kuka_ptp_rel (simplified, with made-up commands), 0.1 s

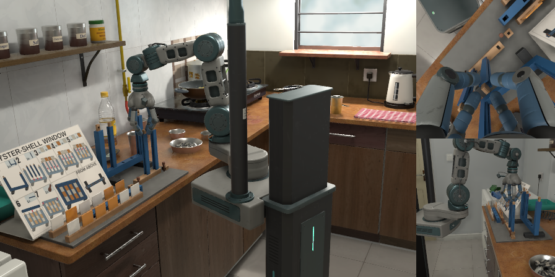R joints 11 -43 1 108 0 71 12, 497 140 1038, 0 0 -100, 94 34 0, 29, tips 0 -24 157, 24 0 157, 0 24 158, -24 0 157. Torso joints 587. Base. Camera -1015 1099 1548, 73 -62 -30, -66 -75 -4

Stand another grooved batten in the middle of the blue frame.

GRIP(19.8)
SET_thumb({thumb_x 0.0, thumb_y 2.0, thumb_z 0.5})
SET_index({index_x -2.0, index_y 0.0, index_z 0.5})
SET_middle({middle_x 0.0, middle_y -2.9, middle_z 0.0})
SET_ring({ring_x 2.0, ring_y 0.0, ring_z 0.5})
